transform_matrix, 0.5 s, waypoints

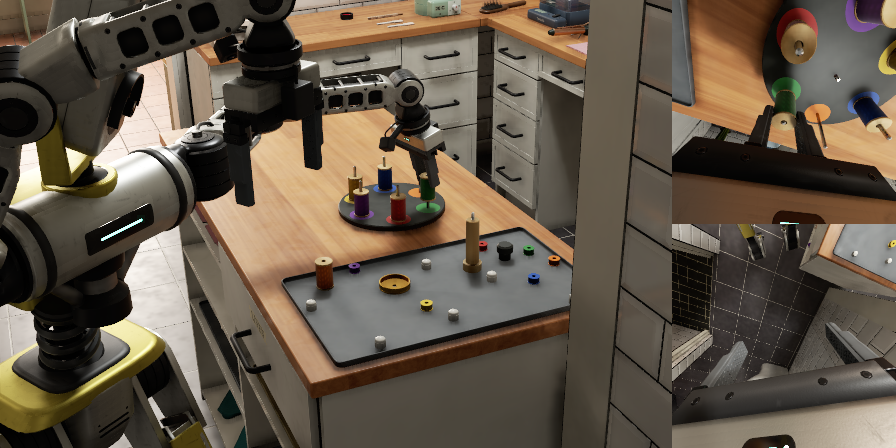R 404 5 432, 0 0 -100, 0 100 0, 110. L 113 782 81, 9 24 -97, -94 34 0, 30. Base. Camera 1071 -747 848, -56 71 -43, 80 60 -5
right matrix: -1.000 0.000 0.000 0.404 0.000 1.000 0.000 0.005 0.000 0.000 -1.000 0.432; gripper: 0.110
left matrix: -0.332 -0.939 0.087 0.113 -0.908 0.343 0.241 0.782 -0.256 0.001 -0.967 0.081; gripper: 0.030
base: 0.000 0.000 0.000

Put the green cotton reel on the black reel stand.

left matrix: -0.331 -0.939 0.088 0.113 -0.908 0.343 0.241 0.782 -0.256 0.000 -0.967 0.061; gripper: 0.024
